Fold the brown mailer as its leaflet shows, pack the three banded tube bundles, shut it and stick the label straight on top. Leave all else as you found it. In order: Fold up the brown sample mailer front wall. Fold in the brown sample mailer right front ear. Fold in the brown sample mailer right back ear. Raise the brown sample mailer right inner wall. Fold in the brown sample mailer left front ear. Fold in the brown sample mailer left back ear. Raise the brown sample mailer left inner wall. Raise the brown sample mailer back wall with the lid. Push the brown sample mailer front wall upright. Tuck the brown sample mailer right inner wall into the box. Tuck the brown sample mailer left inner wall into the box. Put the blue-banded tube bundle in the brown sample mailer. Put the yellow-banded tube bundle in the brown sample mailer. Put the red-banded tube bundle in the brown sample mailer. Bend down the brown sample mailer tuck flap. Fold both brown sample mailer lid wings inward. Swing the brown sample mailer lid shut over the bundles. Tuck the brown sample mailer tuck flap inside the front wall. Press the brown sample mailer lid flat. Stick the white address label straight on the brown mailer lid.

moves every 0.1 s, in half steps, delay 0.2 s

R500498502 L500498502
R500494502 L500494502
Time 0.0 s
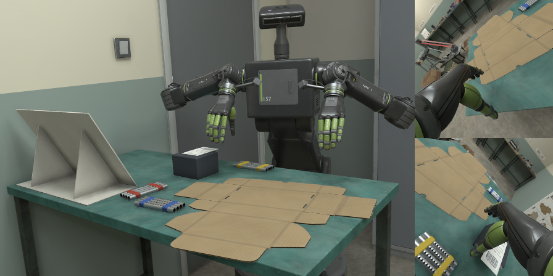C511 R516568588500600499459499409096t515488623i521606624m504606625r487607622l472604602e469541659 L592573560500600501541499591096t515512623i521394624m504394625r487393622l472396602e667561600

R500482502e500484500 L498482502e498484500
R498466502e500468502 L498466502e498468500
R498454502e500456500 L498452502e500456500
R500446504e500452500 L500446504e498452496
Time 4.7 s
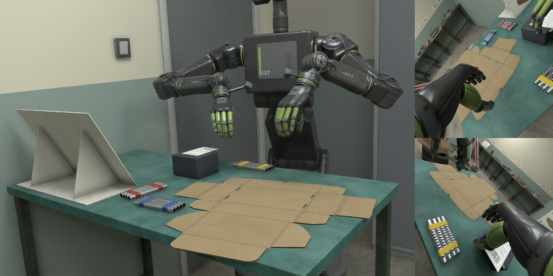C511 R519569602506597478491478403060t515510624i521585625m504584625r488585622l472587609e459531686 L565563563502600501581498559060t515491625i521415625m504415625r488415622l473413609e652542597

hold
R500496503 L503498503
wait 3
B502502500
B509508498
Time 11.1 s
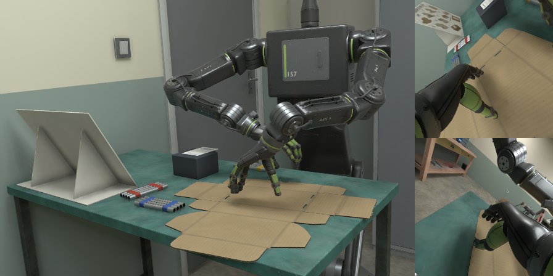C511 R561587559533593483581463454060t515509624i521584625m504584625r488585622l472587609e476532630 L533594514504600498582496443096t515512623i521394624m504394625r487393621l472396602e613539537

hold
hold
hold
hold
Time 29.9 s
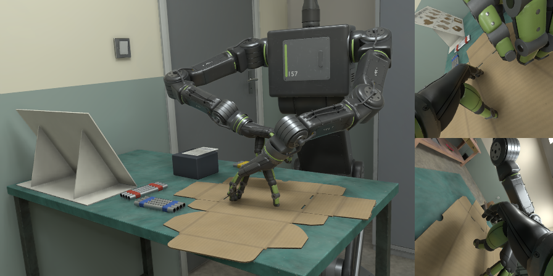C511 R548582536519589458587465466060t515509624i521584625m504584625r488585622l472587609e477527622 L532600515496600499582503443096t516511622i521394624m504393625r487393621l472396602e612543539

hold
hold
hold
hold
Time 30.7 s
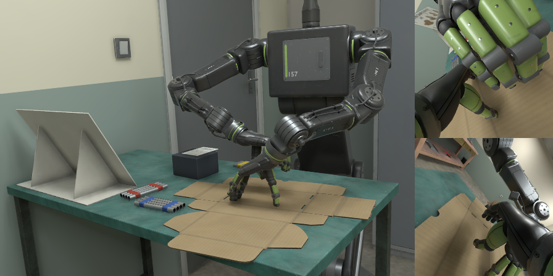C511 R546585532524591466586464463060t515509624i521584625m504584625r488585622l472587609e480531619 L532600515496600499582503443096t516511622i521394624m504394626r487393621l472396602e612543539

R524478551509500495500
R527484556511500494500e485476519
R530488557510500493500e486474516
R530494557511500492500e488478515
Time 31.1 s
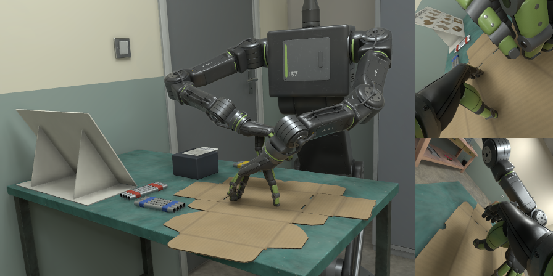C511 R551579541526592470585463461060t515509624i521584625m504584625r488585622l472587609e477527622 L532600515496600499582503443096t516511622i521394624m504394625r487393621l472396602e612543539

R530500557512500494500e491486514
R530508557512500494500 Lm502502502
R528520553511500494500
R519540537509500495500
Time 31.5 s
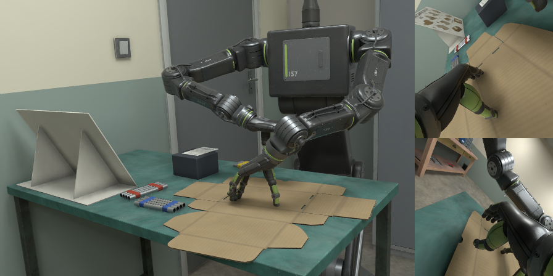C511 R558578554530592477583462458060t515509624i521584625m504584625r488585622l472587609e474522626 L532600515496600499582503443096t516511622i521394624m504394625r487393621l472396602e612543539

R510554520505500497500
R504552507
R500540500 L512542510
R498530496
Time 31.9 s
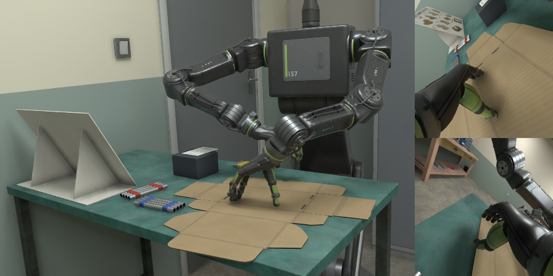C511 R562588561533593482582463456060t515509624i521584625m504584625r488585622l472587609e475526628 L532600515496600499582502443096t516511622i521394624m504394625r487393621l472396602e612543539

R496522497
R497512499
hold
Lm502502503
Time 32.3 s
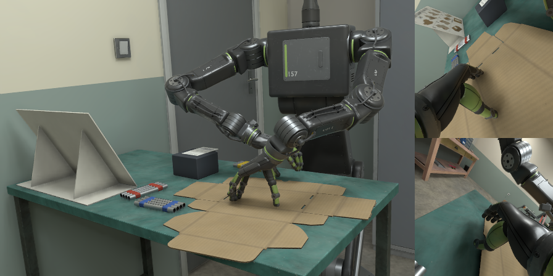C511 R561594561533593482582463456060t515509624i521584625m504584625r488585622l472587609e477531628 L532600515496600499582502443096t516511622i521394624m504394625r487393621l472396602e612543539

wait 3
R499498498
R501498497
hold
hold
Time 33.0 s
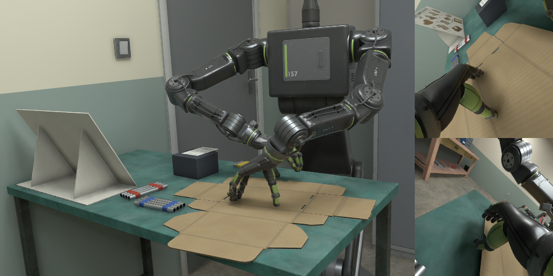C511 R561594561533593482582463456060t515509624i521584625m504584625r488585622l472587609e477532628 L532600515496600499582502443096t516511622i521394624m504394625r487393621l472396602e612543539

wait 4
Lm502502503
hold
hold
R499502503493500504500e497488495
R500504504484500508500
R500504504480500510500
R504502507480500510500e496476488
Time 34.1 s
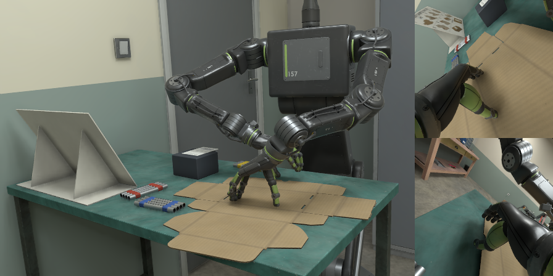C511 R562594561532593480582463457060t515509624i521584625m504584625r488585622l472587609e477530628 L532600515496600499582503443096t516511622i521394624m504394625r487393621l472396602e612543539

R506502508482498509500e500512513
R505504506479498511500e507556548
R503506505472500515500e513576568
R500506504468502517500
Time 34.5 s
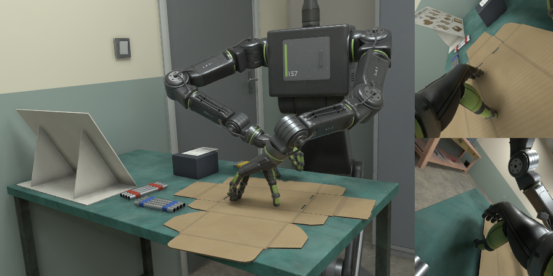C511 R562594562525591467585463463060t515509624i521584625m504584625r488585622l472587609e476528627 L532600515496600499582503443096t516511622i521394624m504393625r487393621l472396602e612542539

R499506503468502517500
R495506496470500516500 Lm503503503
R491502487472500515500
R489490479480500510500
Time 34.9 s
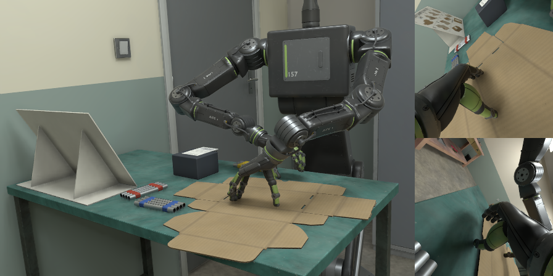C511 R563596562514584448589466470060t515509624i521584625m504584625r488585622l472587609e480543642 L532600515496600499582503443096t516511622i521394624m504393625r487393621l472396602e612543539

R487476475
R486466473500500500500
R486460478505500497500
R486460478507500496500
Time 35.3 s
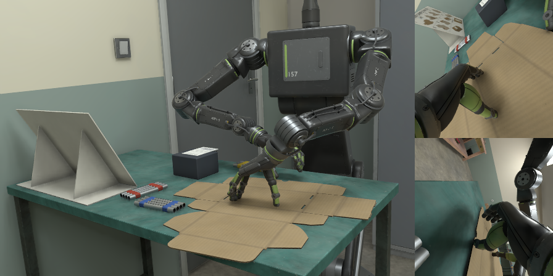C511 R560593558508577436592469475060t515509624i521584625m504584625r488585622l472587609e481546644 L532600515496600499582503443096t516511622i521394624m504393625r487393621l472396602e612543539

R485462476507500496500
R484468470509500495500
R479470459509500495500
R480478461509500495500
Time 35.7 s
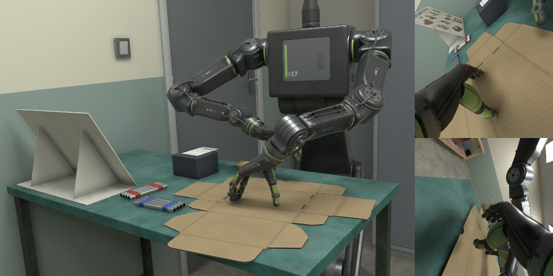C511 R558585553510579439591468473060t515509624i521584625m504584625r488585622l472587609e477538638 L532600515496600499582503443096t516511622i521394624m504393625r487393621l472396602e612543539

R481488467511500494500
R483496471511500494500
R485496467508500494500e505396427
R483498468511502494500e522364408
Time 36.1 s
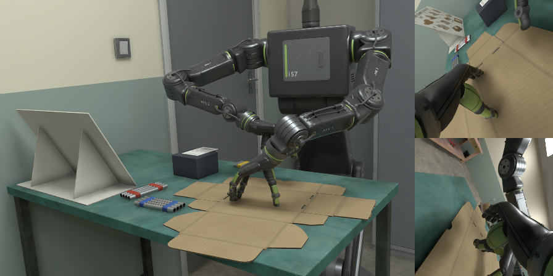C511 R554580546513583445590467471060t515509624i521584625m504584625r488585622l472587609e475525628 L532600515496600499582503443096t516511622i521394624m504393625r487393621l472396602e612543539

R472506463517502493500e547366399 Lm502503503
R468516460522500491500
R472520463521500489500
R479524468518502491500e543488448
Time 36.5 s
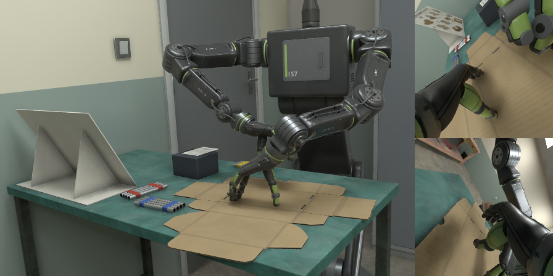C511 R550580538518586452588464468060t515509624i521584625m504584625r488585622l472587609e480499609 L532600515496600499582503443096t516511622i521394624m504394625r487393621l472396602e612543539

R484522479514502493500e526504468
Re510504488
R499504498502500499500
hold
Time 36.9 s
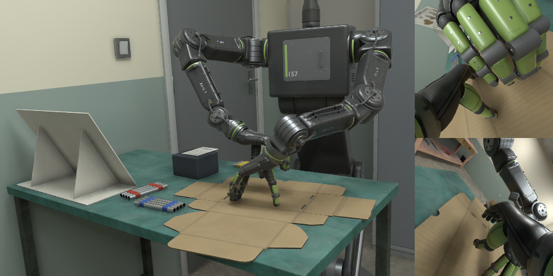C511 R546585532524590464585463463060t515509624i521584625m504584625r488585622l472587609e490492597 L532600515496600499582503443096t516511623i521394624m504393625r487393621l472396602e612543539

hold
R499498503
Lm501503503
R501486506e490494512
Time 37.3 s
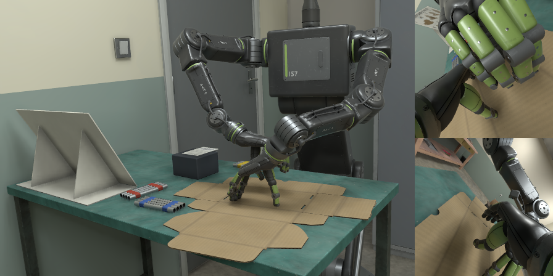C511 R546586532524591465585463463060t515509624i521584625m504584625r488585622l472587609e490493596 L532600515496600499582503443096t516511623i521394624m504393625r487393621l472396602e612543539

R506472515502500499500e481490524
R517468532505500497500e475490531 Lm501503502
R525474548507500496500e473496534
R529480555509500495500e470504538
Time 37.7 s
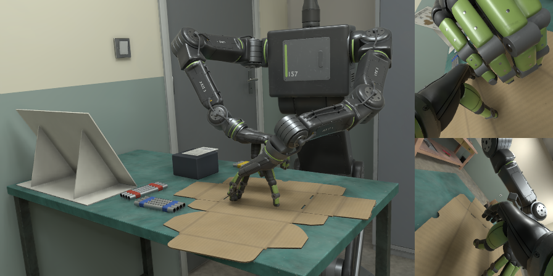C511 R547583533524591466585463463060t515509624i521584625m504584625r488585622l472587609e488492599 L532600515496600499582503443096t516511623i521394624m504393625r487393621l472396602e612543539

R530486557511500494500
R530492559512500494500
R530496559511500492500
R530508557511500492500 Lm502503503
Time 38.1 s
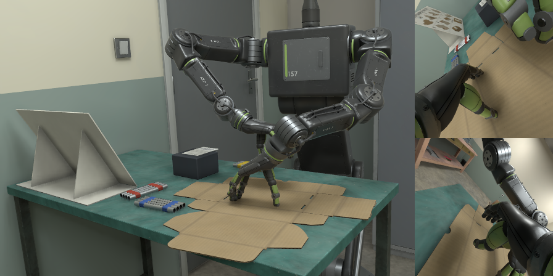C511 R553578545527592471584463460060t515509624i521584625m504584625r488585622l472587609e482492606 L532600515496600499582502443096t516511622i521394624m504394625r487393621l472396602e612543539

R529518555512498494500
R521536541509498495500
R513552525505500497500
R503552510504500498500
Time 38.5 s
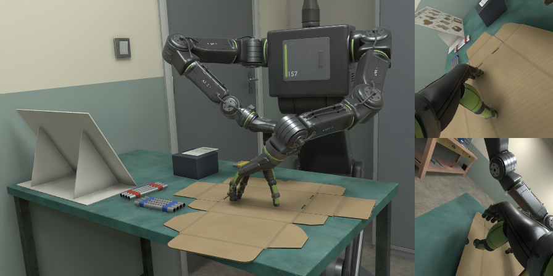C511 R560580558532593480582463457060t515509624i521584625m504584625r488585622l472587609e479496611 L532600515496600499582502443096t516511622i521394624m504394625r487393621l472396602e612543539

R498542501
R498532496
R498524496
R499514498
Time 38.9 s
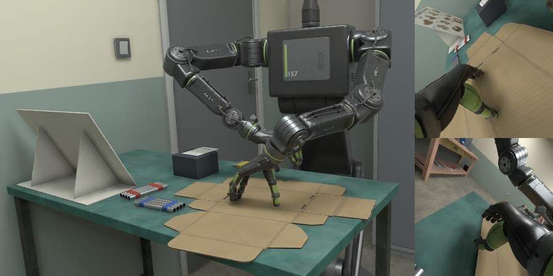C511 R562590561533593483582463456060t515509624i521584625m504584625r488585622l472587609e479506611 L532600515496600499582502443096t516511622i521394624m504394625r487393621l472396602e612543539

hold
hold
hold
hold
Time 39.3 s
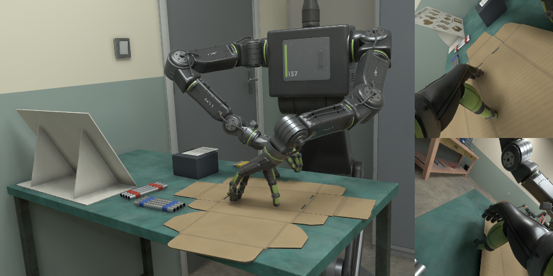C511 R562594561533593482582463456060t515509624i521584625m504584625r488585622l472587609e479509610 L532600515496600499582502443096t516511622i521394624m504394625r487393621l472396602e612543539

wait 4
Lm503503503
hold
R498504501
R498508501
R499510498
R499510498
R500510500
